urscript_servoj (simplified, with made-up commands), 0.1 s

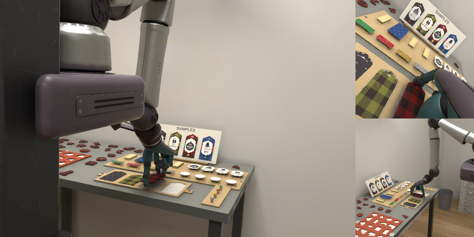R joints 1 68 4 117 5 -43 -5, 479 35 22, 3 0 -100, 100 1 3, 94, tips 14 -8 124, 24 102 126, 6 102 125, -10 40 65, -22 39 58. Torso joints 832. Base. Camera -393 -373 348, 92 36 -15, 37 -93 6
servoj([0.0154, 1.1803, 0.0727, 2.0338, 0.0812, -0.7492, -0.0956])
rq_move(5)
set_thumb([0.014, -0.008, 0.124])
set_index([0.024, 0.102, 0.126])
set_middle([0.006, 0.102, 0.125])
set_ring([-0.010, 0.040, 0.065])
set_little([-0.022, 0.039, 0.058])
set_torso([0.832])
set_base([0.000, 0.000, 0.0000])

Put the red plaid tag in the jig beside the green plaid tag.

servoj([0.0155, 1.1860, 0.0730, 2.0379, 0.0798, -0.7563, -0.0951])
rq_move(44)
set_thumb([0.014, -0.004, 0.125])
set_index([0.024, 0.103, 0.125])
set_middle([0.006, 0.100, 0.125])
set_little([-0.021, 0.039, 0.058])
